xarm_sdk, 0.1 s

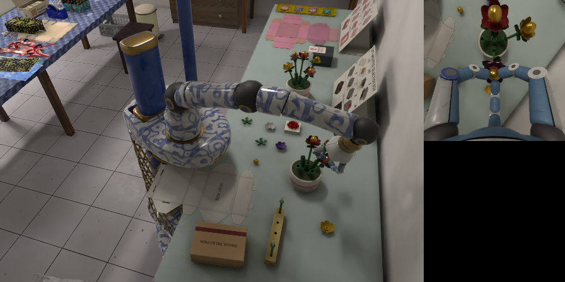R 574 222 242, -37 20 -91, 79 58 -20, 16, tips 0 -16 132, 15 6 133, -12 9 133. Base. Camera 887 -537 1085, -55 45 -70, 67 74 -5
arm.set_servo_cartesian([574.2, 221.8, 242.1, -167.8, -21.9, 121.3])
arm.set_gripper_position(94)
arm.move_thumb(0.0, -16.5, 132.4)
arm.move_index(15.3, 6.3, 133.2)
arm.move_middle(-11.8, 8.6, 132.9)
base.move(0.0, 0.0, 0.0)

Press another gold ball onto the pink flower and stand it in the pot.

arm.set_servo_cartesian([574.2, 222.1, 242.1, -167.8, -22.1, 121.3])
arm.set_gripper_position(8)
arm.move_thumb(0.0, -0.7, 121.0)
arm.move_index(-9.4, -2.9, 113.2)
arm.move_middle(5.6, -6.2, 114.8)
base.move(0.1, 0.0, 0.0)
